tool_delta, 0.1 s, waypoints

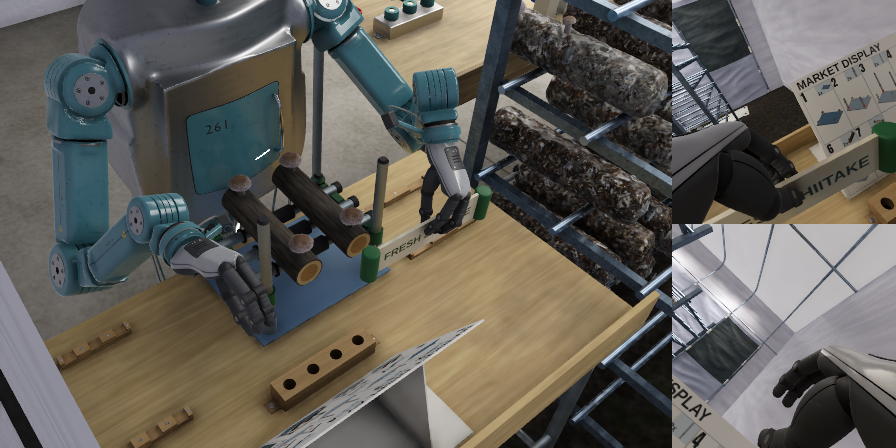R -80 732 552, 51 57 -64, 36 -82 -45, 35, tips 15 22 124, 24 72 125, 6 72 126. L 186 826 836, -26 94 -21, -62 1 79, 1, tips 15 -39 124, 24 -54 126, 6 -55 125. Base. Camera 1066, 2 70 71, 100 -3 0

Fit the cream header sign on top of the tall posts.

R500499500500500500499t500500500i500499500m500500500 L603584432499500501499t502483494i498509497m499508496 B500500500
